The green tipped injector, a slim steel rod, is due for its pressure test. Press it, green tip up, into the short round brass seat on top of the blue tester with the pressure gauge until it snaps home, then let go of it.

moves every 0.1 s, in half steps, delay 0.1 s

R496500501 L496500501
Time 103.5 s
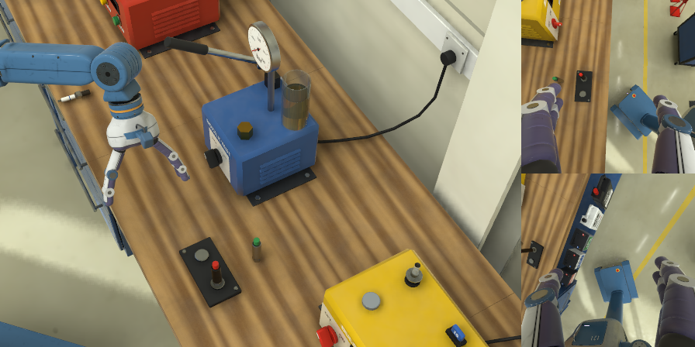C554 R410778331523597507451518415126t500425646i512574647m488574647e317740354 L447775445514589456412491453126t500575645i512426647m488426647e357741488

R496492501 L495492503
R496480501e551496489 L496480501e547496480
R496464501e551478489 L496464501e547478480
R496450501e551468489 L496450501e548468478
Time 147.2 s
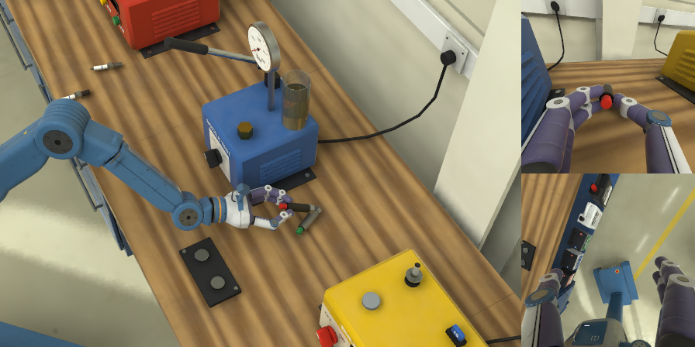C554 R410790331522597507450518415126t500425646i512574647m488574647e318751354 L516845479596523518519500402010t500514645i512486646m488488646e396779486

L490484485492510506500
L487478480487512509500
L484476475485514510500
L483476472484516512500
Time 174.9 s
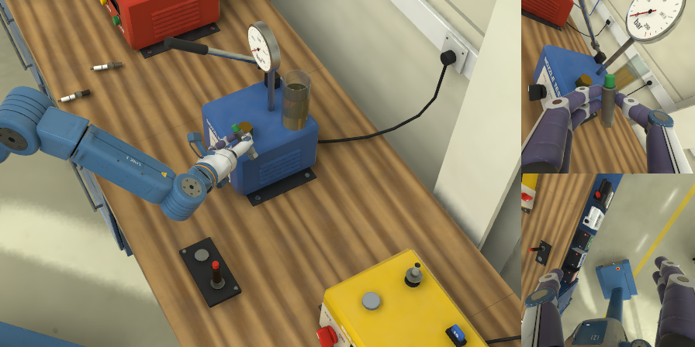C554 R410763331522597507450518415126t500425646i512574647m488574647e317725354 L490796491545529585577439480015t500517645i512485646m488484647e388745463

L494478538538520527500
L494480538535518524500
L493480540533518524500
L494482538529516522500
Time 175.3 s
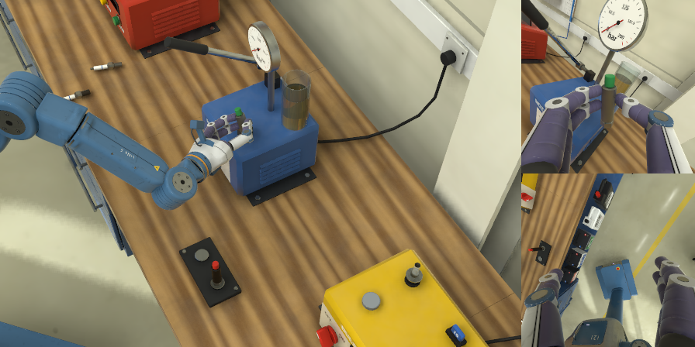C554 R410763331522597507450518415126t500425646i512574647m488574647e317725354 L490792499553515583581463455015t500517645i512485646m488484647e386742469

L494484538526516519500
L494486536522514517500
L495486534519512514500
L495488532517510513500
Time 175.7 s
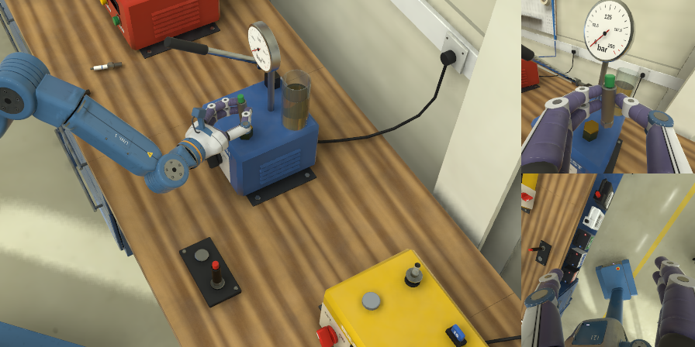C554 R410763331522597507451518415126t500425646i512574647m488574647e317725354 L490789506561509579579485441015t500517645i512485646m488485646e384740479

L496488528516510511500
L495488526512508508500
L494490523511506507500
L495494519507506504500
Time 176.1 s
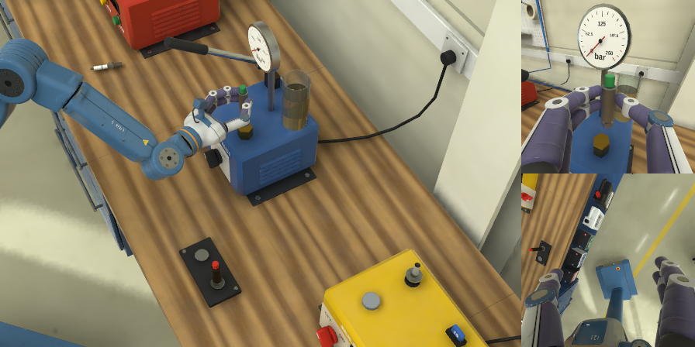C554 R410763331522597507451518415126t500425646i512574647m488574647e317725354 L491787511566506575575497434015t500517645i512485646m488485646e382740488

L494508513505504504500
L494522507502500501500
L495524503
L496518501
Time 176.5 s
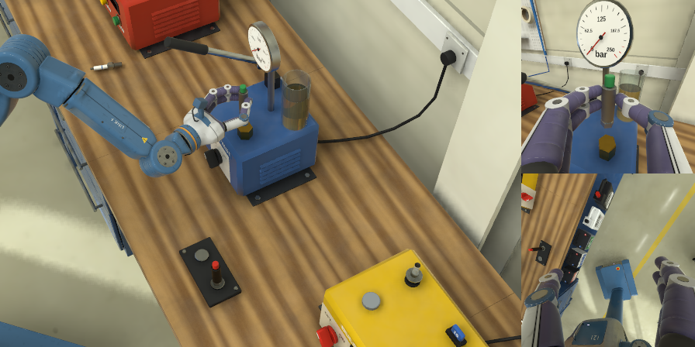C554 R410763331522597507451518415126t500425646i512574647m488574647e317725354 L490790513567505574574500433015t500517645i512485646m488485646e382741492

L495508503
L495500505500500500500
hold
hold
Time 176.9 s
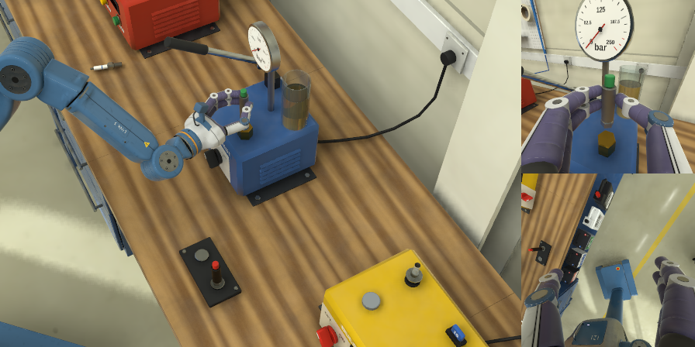C554 R410763331522597507450518415126t500425646i512574647m488574647e317725354 L491792513567505574574500433015t500517645i512485646m488485646e384742492

L495498503
hold
hold
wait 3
L492496506
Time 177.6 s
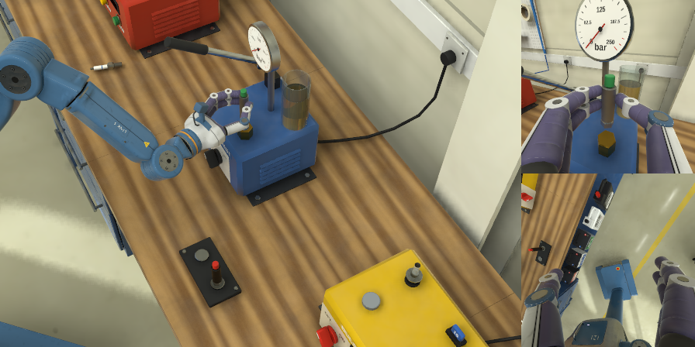C554 R410763331522597507450518415126t500425646i512574647m488574647e317725354 L491792513567505574574500433015t500517645i512485646m488485646e384742492

hold
hold
hold
hold
L495506503
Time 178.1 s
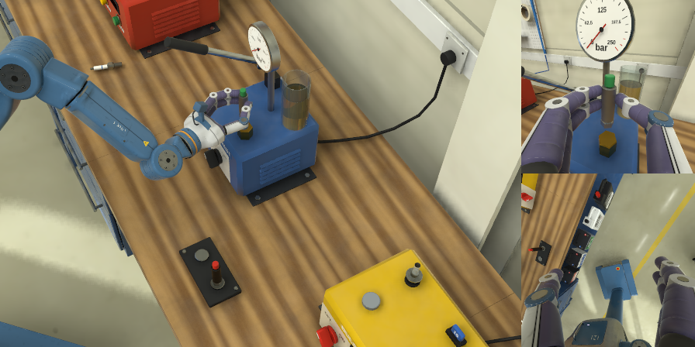C554 R410763331522597507450518415126t500425646i512574647m488574647e317725354 L490792513567505574574500433015t500517645i512485646m488485646e383742493

L495516503
L495524503
L495526503
L495520503498500501500
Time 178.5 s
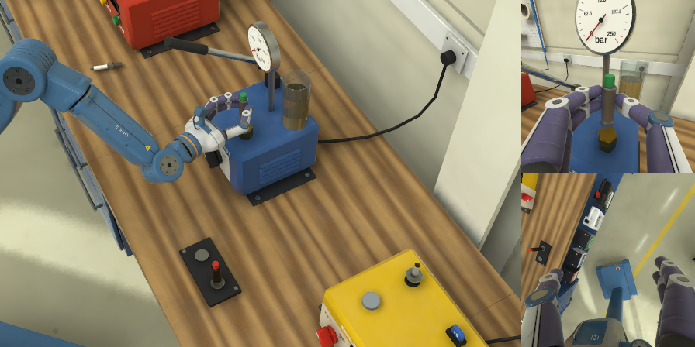C554 R410763331522597507450518415126t500425646i512574647m488574647e317725354 L490796513567505574574500433015t500517645i512485646m488485646e385743492

L495510505
L493506504
L493506504
L495506503
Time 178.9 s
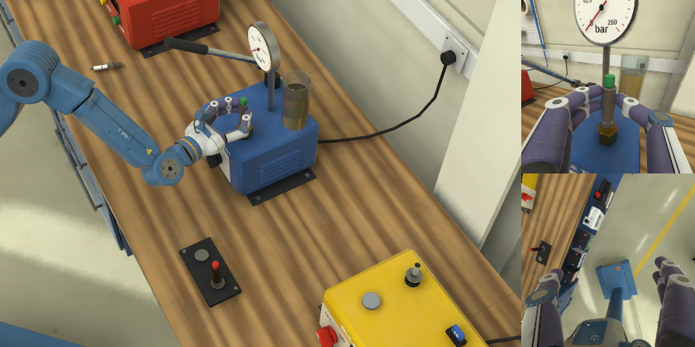C554 R410763331522597507451518415126t500425646i512574647m488574647e317725354 L490799513568506574574500432015t500517645i512485646m488485646e386744492

L497504503
L495502503
L495500505
hold
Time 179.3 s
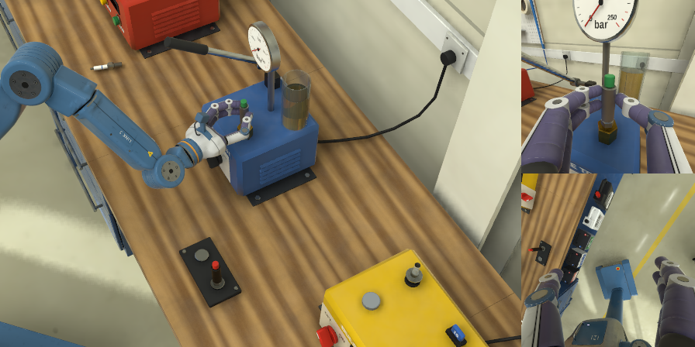C554 R410763331522597507450518415126t500425646i512574647m488574647e317725354 L491801513568506574574500432015t500517645i512485646m488485646e387745492

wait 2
Lt500494498i500504499m500504498
Lt500500499i500501500m500501500
Lt500502500i500498500m500498500
Lt500504500i500496500m500496500
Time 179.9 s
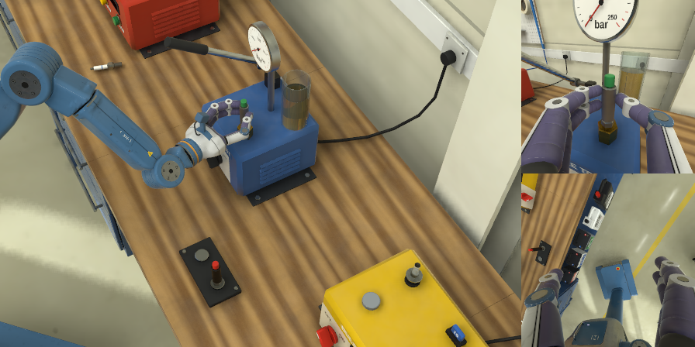C554 R410763331522597507451518415126t500425646i512574647m488574647e317725354 L491801513568506574574500432017t500518645i512484647m488484646e387745492

Lt500507500i500491500m500491500
Lt500507500
Lt500504500
hold
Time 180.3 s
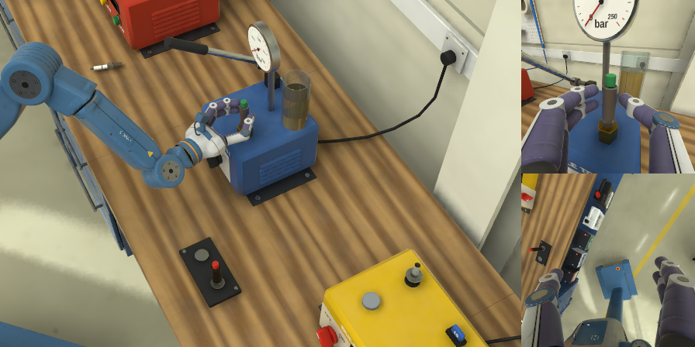C554 R410763331522597507450518415126t500425646i512574647m488574647e317725354 L491801513568506574574500432031t500525645i512477647m488477647e387745492

hold
hold
L496498505503498497500
L498496506508498494500
L499496504508500494500
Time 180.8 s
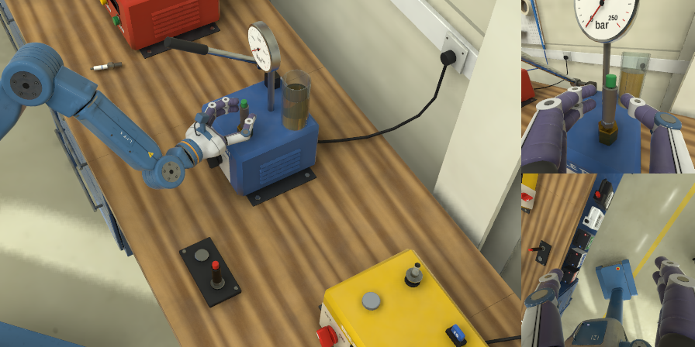C554 R410763331522597507451518415126t500425646i512574647m488574647e317725354 L491801513567504574574500433034t500526645i512475647m488475647e388745492

hold
L496496505
hold
hold
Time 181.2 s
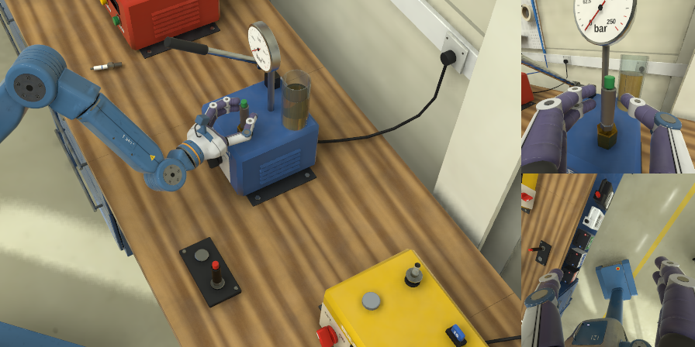C554 R410763331522597507450518415126t500425646i512574647m488574647e317725354 L491800513567500574574500433034t500526645i512475647m488475647e389746491

hold
Lt500494500i500506500m500506500
Lt500497500i500502500m500502500
Lt500489497i500509498m500509498
Lt500495500i500505500m500505500
